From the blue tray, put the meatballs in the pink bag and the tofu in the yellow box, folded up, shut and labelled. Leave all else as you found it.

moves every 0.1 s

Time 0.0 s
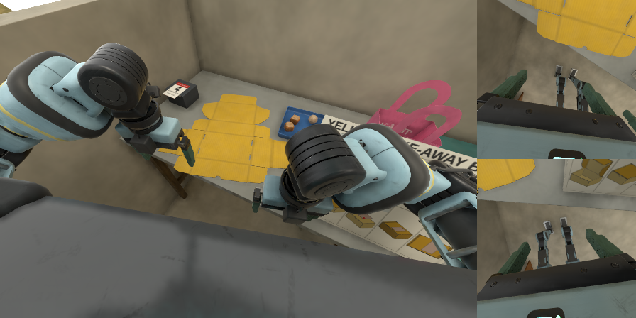C556 R522593274500600501599501483110e593570277 L452584306500600501599500484110e381554293

L500500500500500500460
R496500501e498495503 L490507512501502500460e489493492
R489500502e494488508 L474517531503505499460e476492480
R485500502e491485510 L462523543504507498465e473497474
R485500502e491488509 L460525545505508498500e477501475
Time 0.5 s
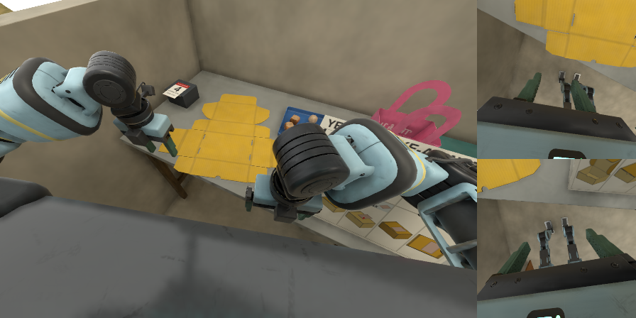C556 R518593275500600501599500483110e590566280 L440592320502600504597499476052e373552286

R488500502e491490508 L461525546506509498500e483501480
R490500502e492490507 L461525546505509498500e488505484
R490500502e493490506 L461525546505508499500
R490500502e493490505 L462525545506507499500
R491500501e494491505 L466522540505507499500
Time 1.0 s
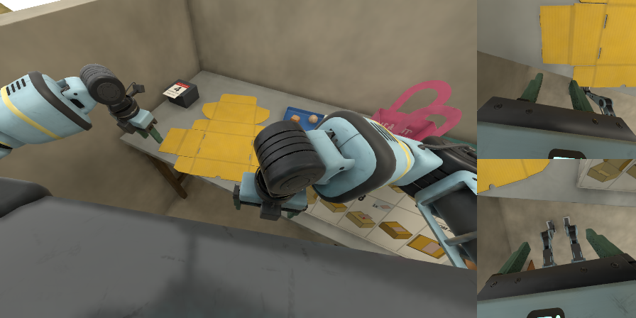C556 R512593276500600501599500483110e586561284 L419605344506599513592499461052e367554278

R493500501e495491504 L472517533504506499500
R495500501e497493503 L482511522503504499500
L493505509
hold
hold
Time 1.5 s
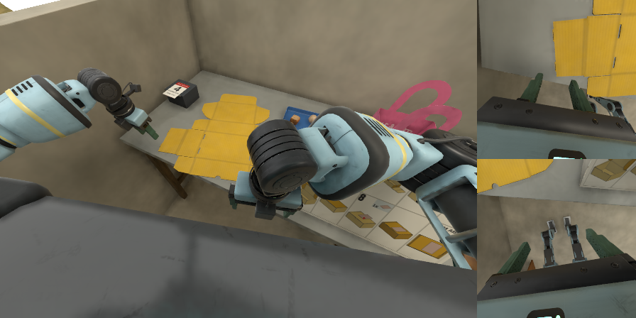C556 R510593277500600501599501483110e584558285 L413609352508599515590500457052e367555278

hold
B500500497
B501500491
B503499482
B505499473
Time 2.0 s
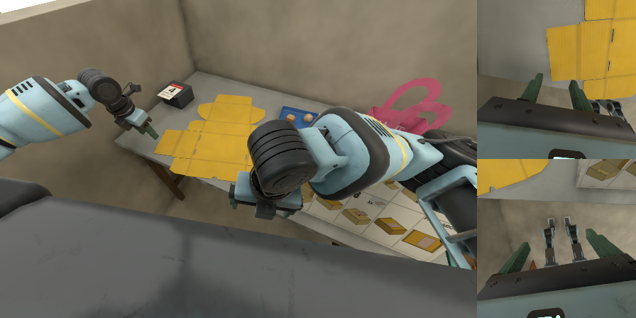C556 R510593277500600501599501483110e584558286 L413609352508598515590500457052e367555277

B506499464
L500500501 B507498455
B508498448
B510498442
B511498436
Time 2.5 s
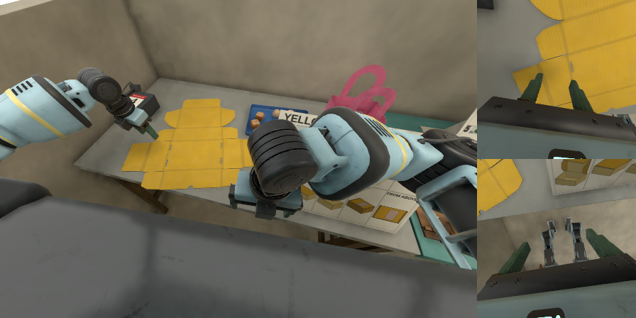C556 R510593277499600501599501483110e584558285 L413609352508599515590500457052e368555279

B511497430
B511497426
B512497423
B513497422
B513496421
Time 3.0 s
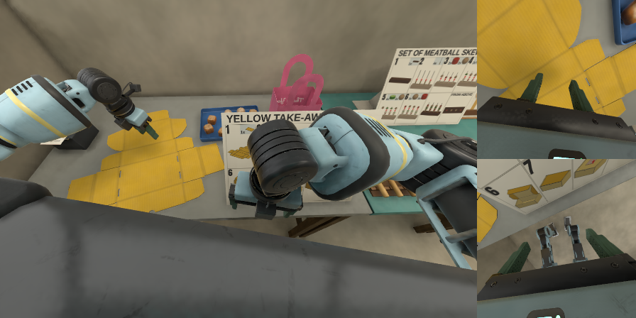C556 R510593277499600501599501483110e582558287 L413609352508599515590500457052e365555274

B513496420
B512497420
B512497423
B511497427
B511497431
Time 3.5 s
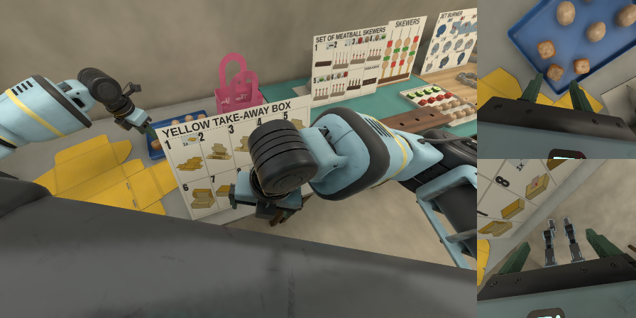C556 R510593276499600501599501483110e582558287 L413609352508599515590500457052e366555274

B510497435
B509498441
B508498448
B507499455
B506499463
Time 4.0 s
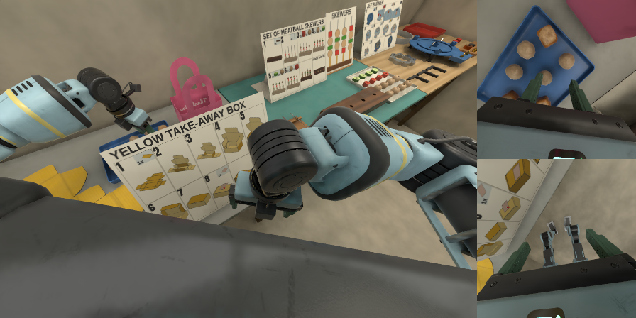C556 R510593276499600501599501483110e583558286 L413609352507599515590500457052e366555276

B505499472
B503499481
B502500490
hold
hold
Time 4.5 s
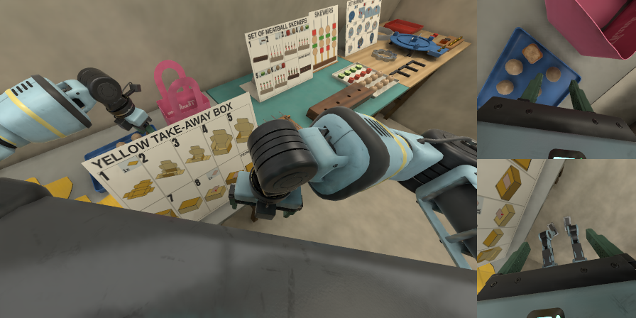C556 R510593277499600501599501483110e584558285 L413609352508599515590500457052e368555278

hold
hold
hold
hold
L498514499500488500500
L496527497500478500500
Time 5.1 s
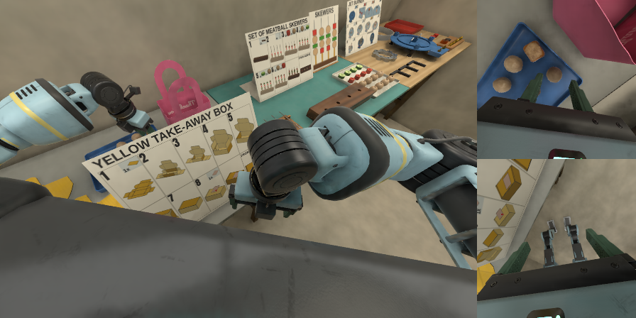C556 R510593277499600501599501483110e584558285 L412613352506599516595500468052e367556278

L497532497500482500500
L499530499500491500500
L500525499500496500500
L500517500
L500508500
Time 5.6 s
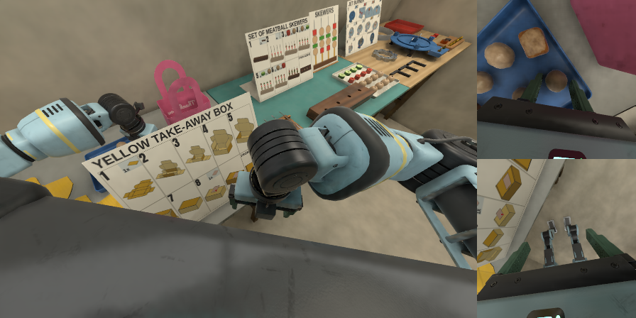C556 R510593277499600501599501483110e584558285 L412626351503599517598500481052e369561278

hold
L500500500
hold
L500500500500500500481
L500500500
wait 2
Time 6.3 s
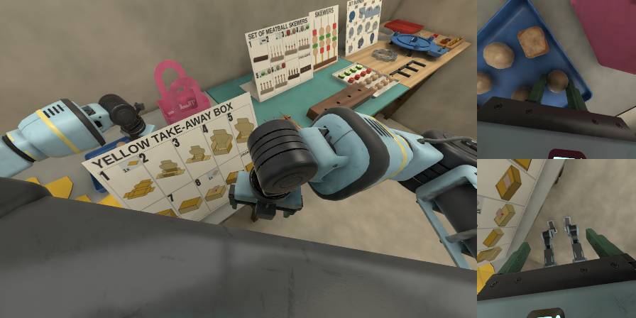C556 R510593277499600501599501483110e584558285 L412627351503599517598500481037e369561278

hold
L500496500
L500491500
L500482500
L499474500
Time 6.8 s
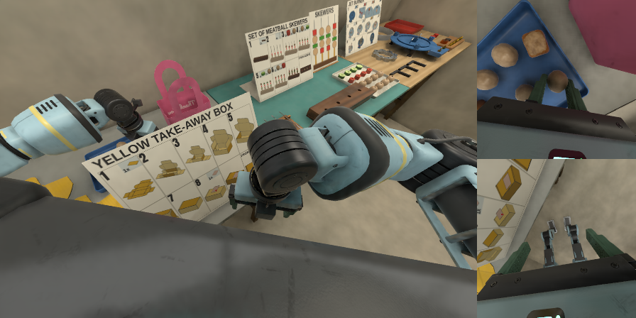C556 R510593277499600501599501483110e584558285 L412621351503598517598500481036e368560277

L500467500
L500467500
L500480500
L500494501
hold
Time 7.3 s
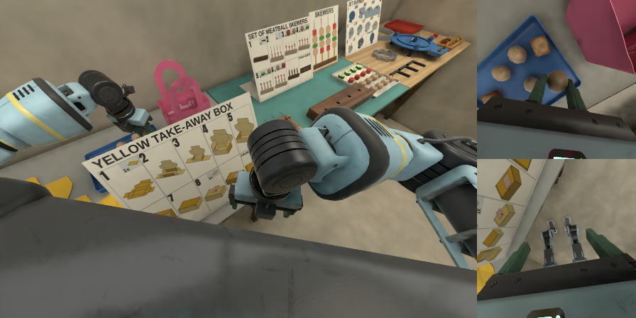C556 R510593277499600501599501483110e584558285 L411610351503599517598500481036e367556278

hold
L500485505504511498500
L500471511507522495500e493487494
L499465513508526494500
L500466513509526494500
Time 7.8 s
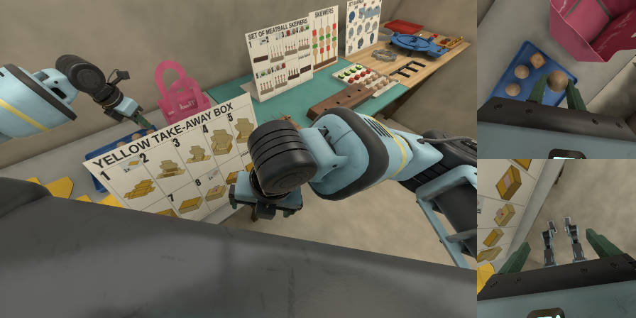C556 R510593277499600501599501483110e584558285 L411600355514596523590497456036e365553276

L500466513509526494500
L500465512509525495500
L500466511508524495500
L500470510507523495500
L501482506505514497500
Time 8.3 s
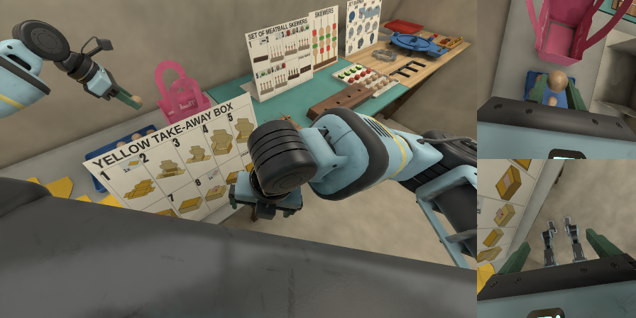C556 R510593277499600501599501483110e584558285 L411581362537589525557499418036e365550277

L500494502
hold
L500500500500500500500
hold
L503501503
L519505514500500499500
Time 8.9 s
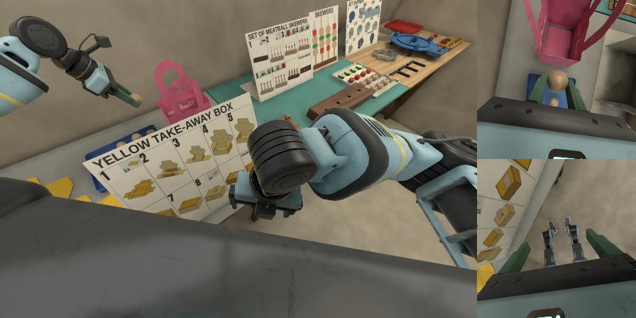C556 R510593277499600501599501483110e584558285 L412580362537589526556500417036e366550278

L537510525
L544517530e530509532
L541523528501500500500e529509527
L528535519e521514516
L516547511
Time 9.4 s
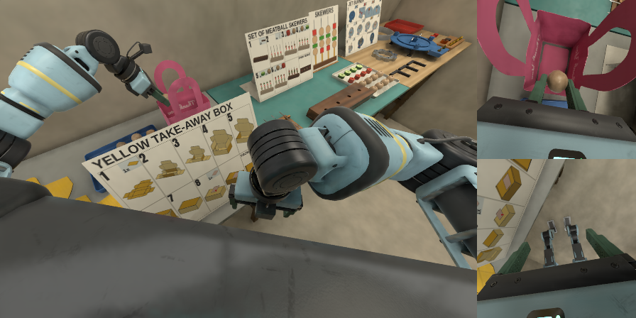C556 R510593277499600501599501483110e584558285 L432592376539589525556500417036e380555292

L514549510498500503500
L518542512496500506500
L516533510496500508500
L509527506497500507500
L504520503497500505500
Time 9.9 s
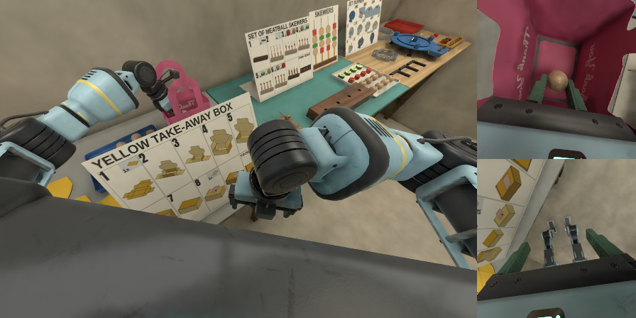C556 R510593277499600501599501483110e584558285 L439613381530593520556500417036e393562298

L502515501498499503500
L501508501
L500503500500500501500
hold
L500499500
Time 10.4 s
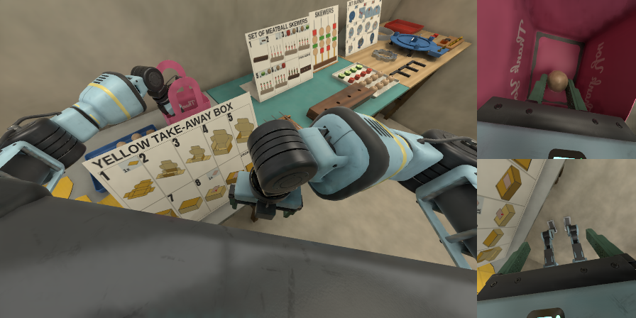C556 R510593277499600501599501483110e584558285 L440617381527595518556500417036e396564300

hold
hold
L500500500500500500516
hold
hold
hold
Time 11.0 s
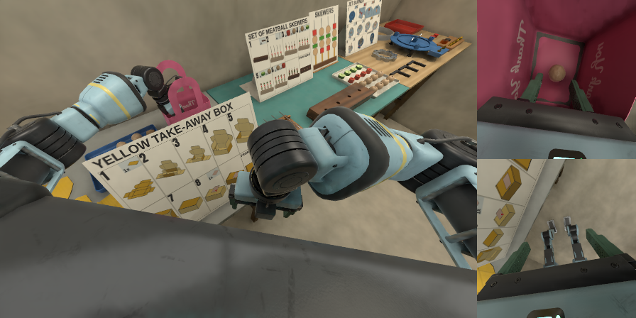C556 R510593277499600501599501483110e584558285 L440617381527595518556500417052e396563300

L499494500501500498500
L498484499502500496500
L492474495503500494500
L485466489505500492500e468489483
L481456487505500493500
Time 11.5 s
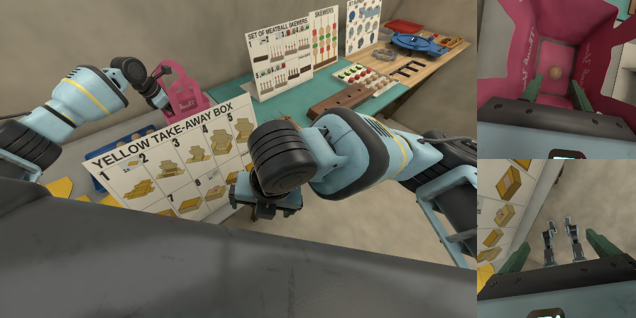C556 R510593277499600501599501483110e584558285 L435604378536590524556500417052e387561295

L483446489503500495500
L480447486
L468459478
L457474473499497500500
L453489472498491500500
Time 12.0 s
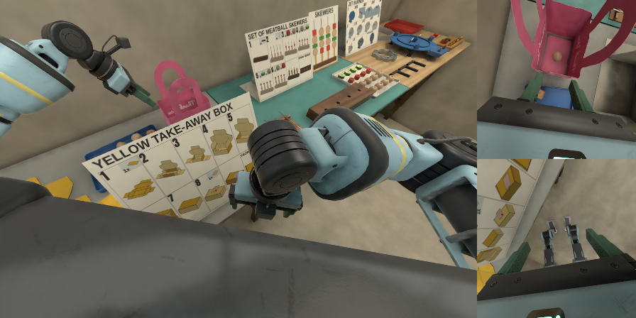C556 R510593277499600501599501483110e584558285 L418583367537589527560500420052e372552284

L460500478496484500500
L471507488495477500500
L481511496494473500500
L486514499494472500500e495497493
L488514500495472500500
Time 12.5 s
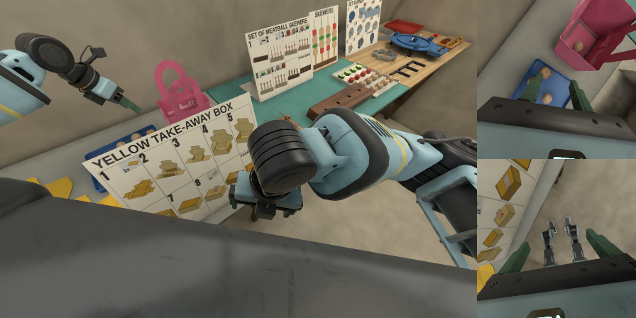C556 R510593277499600501599501483110e584558285 L405587362523592533589494456052e363549274

L488513501495472500500
L489514501495472500500
L490515500495471500500
L490514500495471500500
L489514500495472500500
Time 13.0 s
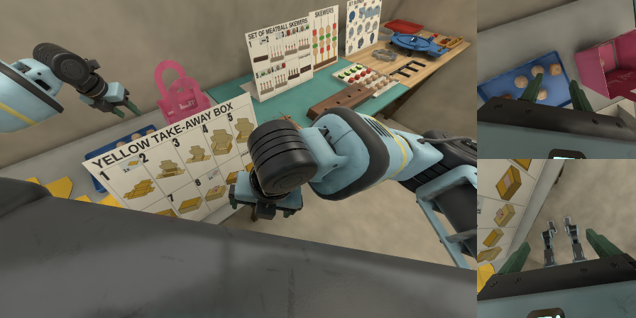C556 R510593277499600501599501483110e584558285 L399595362505595532599491509052e364551275

L489514500495472500500
L490514500495472500500
L490514499495472500500
L489514499495471500500e506502507
L490514499495471500500
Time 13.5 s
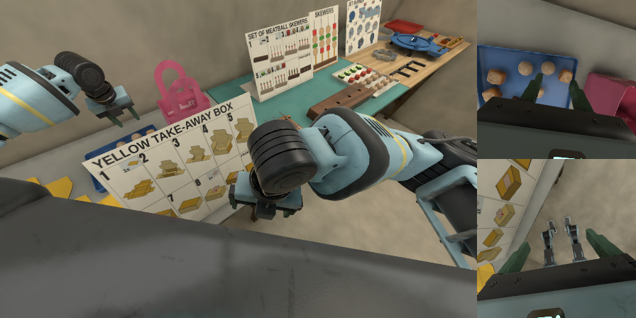C556 R510593277499600501599501483110e584558285 L393603362491597521580494560052e368554279

L490513499495472500500
L491513498495472500500
L490513498496472500500
L493511499497478500500
L497505499498490500500
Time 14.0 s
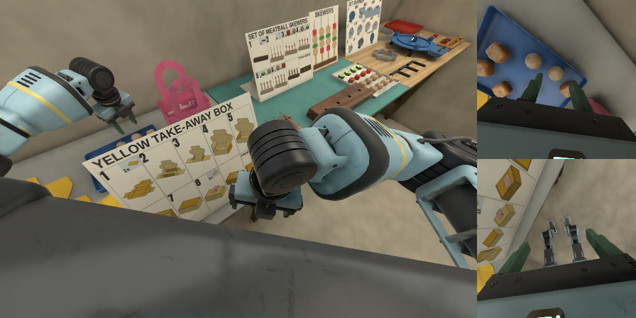C556 R510593277499600501599501483110e584558285 L388609361484598508545500589052e372557284

hold
hold
hold
L501514500500489500500
L503527500500478500500
L503532500500481500500
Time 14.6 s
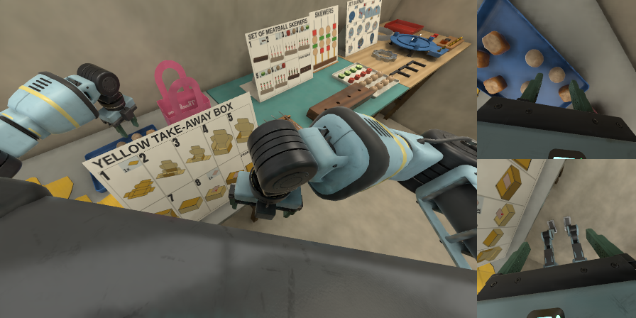C556 R510593277499600501599501483110e584558285 L389615361483598505528500596052e375560285

L501530500500490500500
L500525500500496500500
L500517500
L501509500
Le499497500
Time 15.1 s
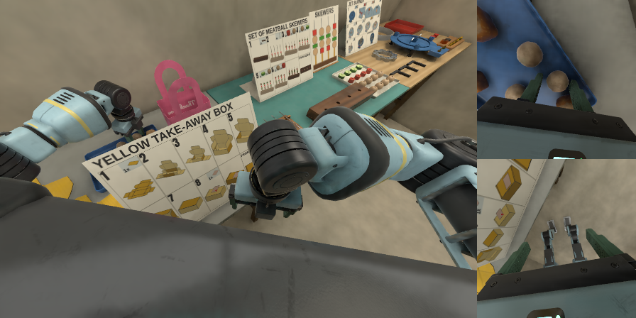C556 R510593277499600501599501483110e584558285 L389627361483599503519500598052e377564286

hold
hold
L500500500500500500481
hold
hold
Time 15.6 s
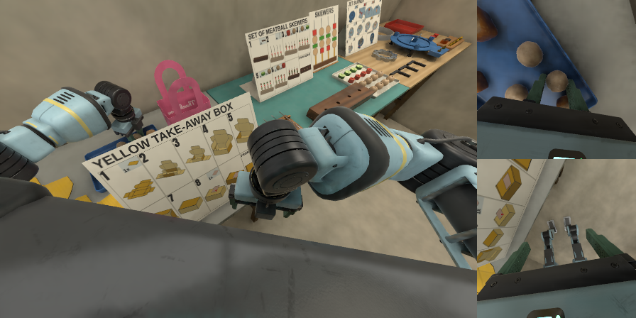C556 R510593277499600501599501483110e584558285 L389627361483598503519500598039e377563286

hold
L500499500
L500496500
L500491500
L500482500
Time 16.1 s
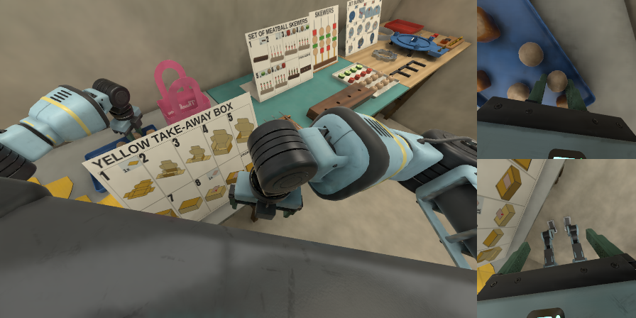C556 R510593277499600501599501483110e584558285 L389624361483598503519500598037e377563286

L500473500
L500468500
L500468500
L500479500
hold
